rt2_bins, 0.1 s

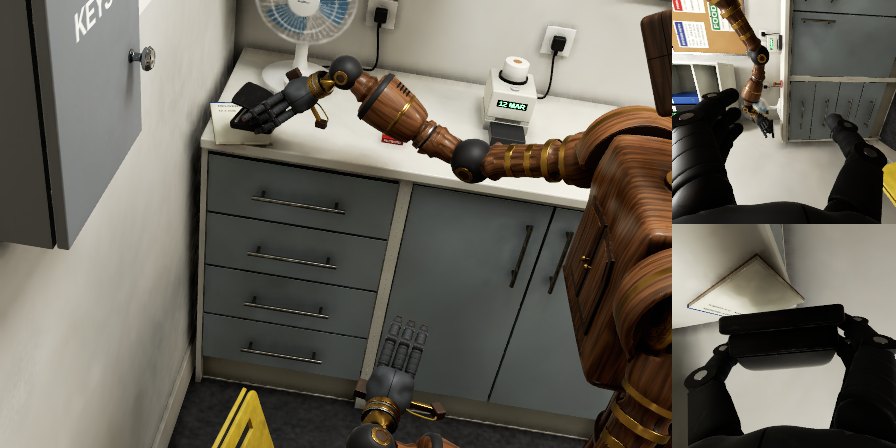R 814 -550 1004, 76 -16 -63, 22 98 1, 97, tips 0 -58 146, 23 62 147, 0 56 147, -23 89 140. L 451 118 946, -18 -98 -7, 6 6 -100, 101, tips 0 60 144, 23 -58 146, 0 -58 146, -23 -58 146. Camera 584 1136 1949, 1 -81 -59, -99 -10 12

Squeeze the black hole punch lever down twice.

0 135 116 130 129 128 119 89 128 128 128 128 128 128 128 128 128 128 128 128 128 128 128 128 128 128 51 128 128 128 128 128 128 128 128 128 128 128 128
